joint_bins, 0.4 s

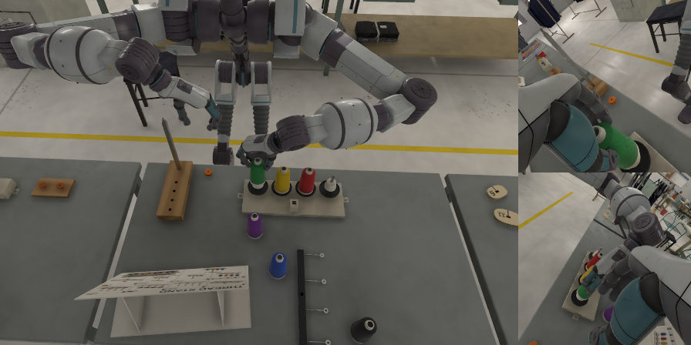R joints 131 60 -84 132 114 -62 -12, 484 -79 1125, -1 0 -100, 9 100 0, 54, tips 21 21 154, 34 95 155, 9 95 154. L joints 98 57 -72 126 106 -70 -46, 497 102 944, 0 0 -100, 34 94 0, 39, tips 21 -28 153, 34 -86 154, 9 -88 154. Torso joints 413. Base. Camera 1183 134 1850, -58 -2 -81, -5 100 0

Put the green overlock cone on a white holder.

129 128 128 128 128 128 128 115 128 128 128 128 128 128 128 128 128 120 128 123 126 119 134 122 52 128 128 128 128 128 128 128 128 128 127 128 128 128
